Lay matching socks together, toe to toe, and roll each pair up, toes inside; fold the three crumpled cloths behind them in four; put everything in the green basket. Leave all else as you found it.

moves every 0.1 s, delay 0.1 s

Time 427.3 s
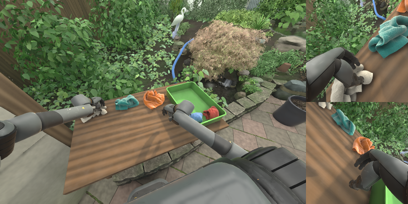C547 R530648358500600500451500587045t517516624i526577625m506578625r485578621e599604267 L402650380500600504503504400034t517478624i526428625m506428625r485428621e400558276

hold
hold
L501503499499500500500m500501500r500501500
L502505498498500500500i500501500r500502500
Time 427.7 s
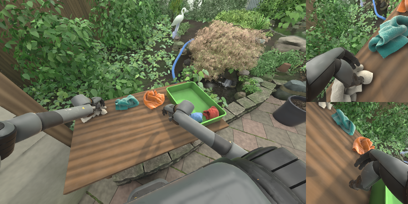C547 R530648358500600500451500587045t517516624i526577625m506578625r485578621e599604267 L402651380500600504503504400033t517478624i526429625m506428625r485428621e400558276

L502507498498500500500t500496499i500503499r501506500
L502508498498500500500t499500500i500501500r500502500
L502509498498500500500t500496500i500502500m500501500r500505500
L501509499t500500501i500499501r500498500
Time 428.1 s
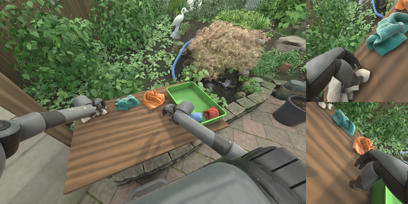C547 R530648358500600500451500587045t517516624i526577625m506578625r485578621e599604267 L403654379500600501503501400031t517477623i526430624m506429625r486432621e401559277

L500509499499500500500
L500508500t500501500i500499500
L501508500
L500507500r500499500
